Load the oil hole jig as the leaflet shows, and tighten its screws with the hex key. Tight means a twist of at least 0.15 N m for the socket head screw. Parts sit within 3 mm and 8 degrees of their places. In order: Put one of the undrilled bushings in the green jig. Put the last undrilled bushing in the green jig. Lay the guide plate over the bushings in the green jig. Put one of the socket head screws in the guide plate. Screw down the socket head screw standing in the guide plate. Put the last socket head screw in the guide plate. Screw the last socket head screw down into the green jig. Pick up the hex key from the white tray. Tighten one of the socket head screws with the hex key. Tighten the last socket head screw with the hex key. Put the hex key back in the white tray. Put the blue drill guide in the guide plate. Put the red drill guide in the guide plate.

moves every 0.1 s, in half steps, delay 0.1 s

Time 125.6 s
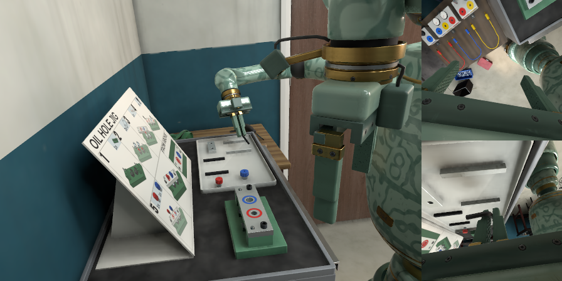C523 R518593476518580443595501531006e579548525 L533550319499600500567501575110e591503276

R502476453524470511500
R501478454524470511500
R500478452522472512500
R500478450522470514500
R500478450522470514500
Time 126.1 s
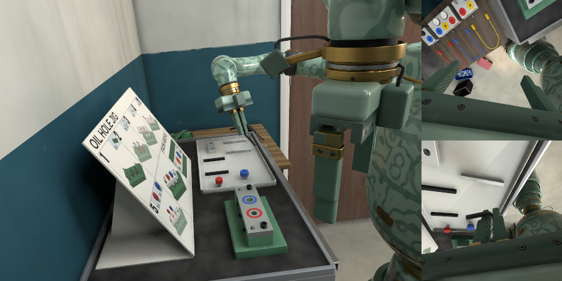C523 R519587463521592468583501556006e569543519 L533550319499600500567501575110e591503276

R500480450520470516500
R497482449518470517500
R497482449518470519500
R496482447518472519500
R496482447516472521500
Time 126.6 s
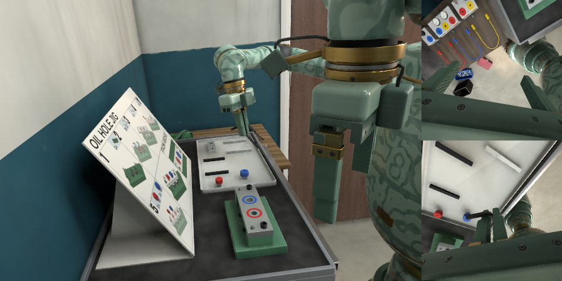C523 R518582448509599492562501578006e559536511 L533550319499600500567501575110e591503276

R496482447516470521500
R495482446514470522500
R494482444513472523500
R496484443511472524500
R494484444509470525500
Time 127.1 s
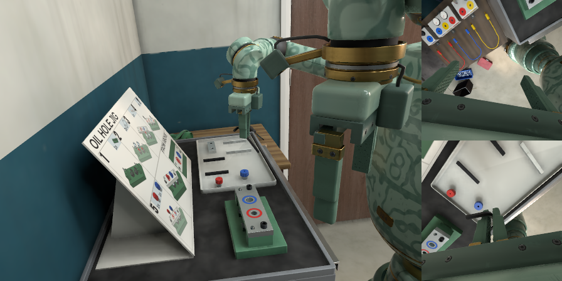C523 R517578435491600503542501591006e551529499 L533550319499600500567501575110e591503276

R493484442509470525500
R495484441507470524500
R495486441505470526500
R495486441505470526500
R495486438503470527500
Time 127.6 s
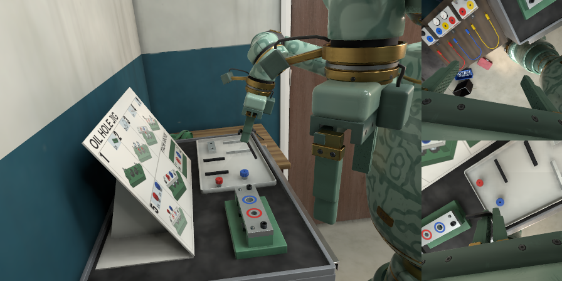C523 R515574417465594504512501599006e546523488 L533550319499600500567501575110e591503276

R496488436503470527500
R494490437501472526500
R494492437499470527500
R495496438498470526500
R496500440497472524500
